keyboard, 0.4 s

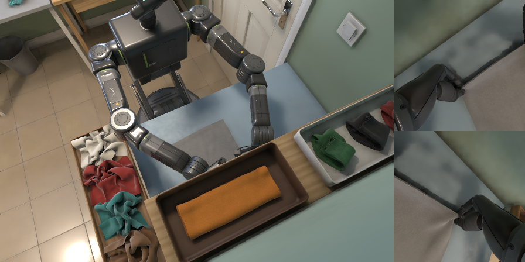R -9 1017 176, -20 94 28, 41 34 -84, 0, tips 15 43 124, 24 53 127, 2 49 126, -12 46 122, -28 49 109. L 185 1017 276, -26 93 25, -39 -34 86, 0, tips 16 -39 125, 22 -51 126, 2 -46 125, -12 -47 122, -27 -49 109. Base. Camera 1043, -3 92 40, 100 3 0

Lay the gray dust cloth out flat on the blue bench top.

R> s5 thumb -4 -35 13 index 2 25 8 middle -1 21 4 ring -1 16 2 little -2 13 1 L> d4 s3 thumb -4 33 13 index 2 -27 9 middle -1 -22 5 ring -2 -15 1 little -2 -14 1
